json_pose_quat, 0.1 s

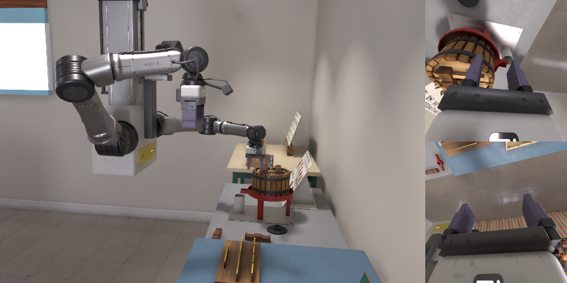R 381 -441 615, 0 0 -100, 0 -100 0, 94. L 528 364 295, 0 1 -100, -100 -1 0, 49. Base. Camera 605 -1495 749, -15 97 -18, 99 16 2
{"right": {"position": [0.381, -0.441, 0.615], "rotation": [0.000, -1.000, 0.000, 0.000], "gripper": 0.094}, "left": {"position": [0.528, 0.364, 0.295], "rotation": [0.002, -0.712, 0.702, 0.003], "gripper": 0.049}, "base": [0.000, 0.000, 0.000]}

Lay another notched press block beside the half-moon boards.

{"right": {"position": [0.381, -0.441, 0.616]}, "left": {"position": [0.495, 0.311, 0.268], "rotation": [-0.002, -0.709, 0.705, 0.000]}}
